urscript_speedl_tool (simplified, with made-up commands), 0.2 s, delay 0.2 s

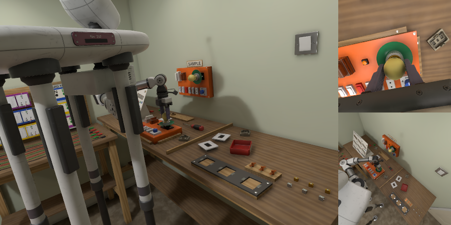R -66 348 1199, 0 100 0, 59 0 -81, 44. Base. Camera 465, -3 26 96, 99 13 0

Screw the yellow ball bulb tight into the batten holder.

speedl(in_tool([0.000, 0.000, 0.000, 0.00, 0.00, 0.02]), a=5)
rq_move(131)
set_base([0.000, 0.000, 0.00])
